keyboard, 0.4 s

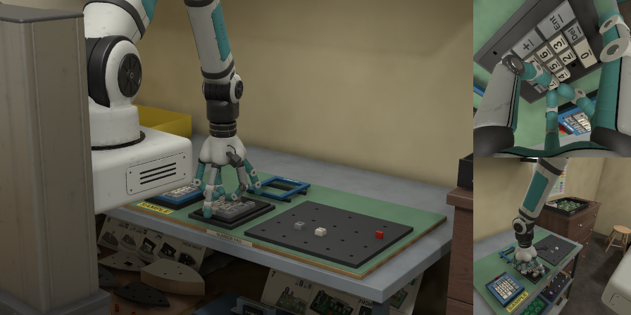R -29 602 1657, 0 100 0, -79 0 62, 15, tips 0 -15 133, 89 -29 145, 9 13 133, -9 13 133, -89 -29 145. Base. Camera 640, 0 29 96, 100 0 0

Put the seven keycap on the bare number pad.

> f6 x15
